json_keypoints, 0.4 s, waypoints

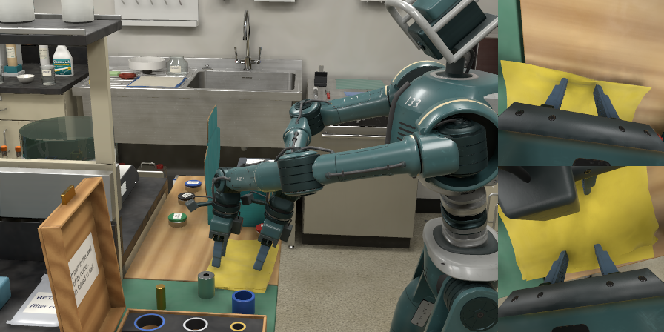R 449 12 17, 31 -2 -95, -7 -100 -1, 50. L 553 3 15, 13 -1 -99, -7 -100 0, 50. Base. Camera 339 1445 760, 9 -94 -33, -100 -10 1
{"right": {"points": [411.6, 13.5, 130.7, 451.2, 46.4, 16.8, 446.2, -23.2, 16.3]}, "left": {"points": [536.8, 4.4, 134.0, 550.4, -31.5, 15.1, 555.5, 38.0, 15.1]}, "base": [0.0, 0.0, 0.000]}

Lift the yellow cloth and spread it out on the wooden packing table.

{"right": {"points": [411.8, 13.4, 126.7, 450.8, 41.4, 12.7, 446.5, -18.2, 12.3]}, "left": {"points": [537.7, 4.2, 130.0, 551.5, -26.8, 11.0, 555.9, 32.8, 11.0]}, "base": [0.1, 0.0, 0.000]}
